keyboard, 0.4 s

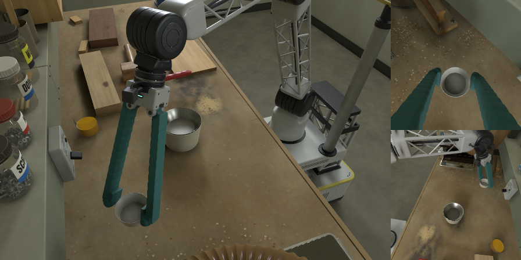R -160 643 403, -20 90 -38, -88 0 47, 85. Camera 775, 0 69 72, 100 0 0

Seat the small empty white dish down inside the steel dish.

> d1 r10 w5 x6
